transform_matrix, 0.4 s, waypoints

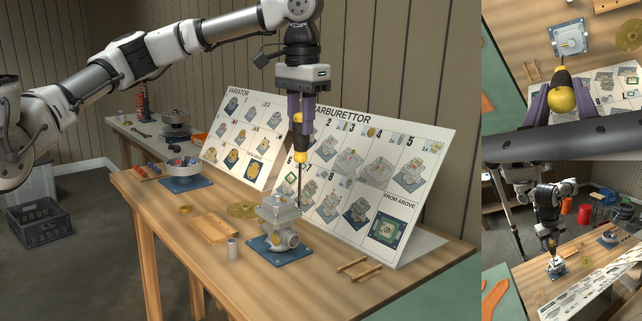R 774 -26 281, 1 1 -100, -7 100 1, 31. Base. Camera 341 -644 462, 41 85 -32, 90 -44 -3
matrix: -0.997 -0.074 0.008 0.774 -0.074 0.997 0.008 -0.026 -0.009 0.007 -1.000 0.281; gripper: 0.031
base: 0.000 0.000 0.000

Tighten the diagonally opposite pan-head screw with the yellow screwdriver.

matrix: -0.550 -0.835 0.008 0.775 -0.835 0.550 0.003 -0.024 -0.007 -0.005 -1.000 0.282; gripper: 0.022
